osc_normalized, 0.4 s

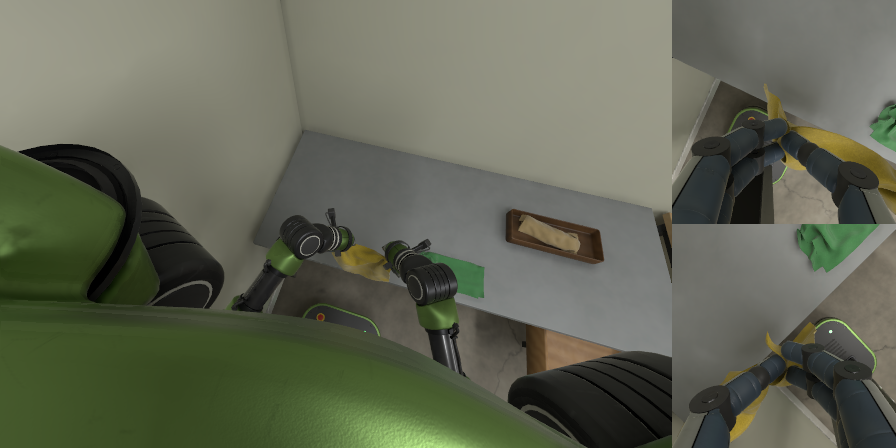R 331 -80 1096, 22 0 -97, -62 -77 -14, 0, tips 0 -7 146, 12 6 148, -12 7 147. L 329 85 1096, 23 0 -97, 37 -92 9, 0, tips 0 6 145, 12 -6 146, -12 -6 147. Base. Head 18 66. Camera 87 18 1805, 39 13 -91, 30 -95 0

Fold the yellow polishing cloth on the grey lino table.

[-0.150, -0.015, -0.202, -0.001, 0.042, 0.025, 0.99, 0.000, 0.000, 0.000, 0.000, 0.000, 0.000, 0.000, 0.000, 0.000, -0.151, 0.014, -0.202, 0.003, 0.041, 0.000, 1.00, 0.000, 0.000, 0.000, 0.000, 0.000, 0.000, 0.000, 0.000, 0.000, 0.000, 0.000, 0.000, 0.000, 0.000]
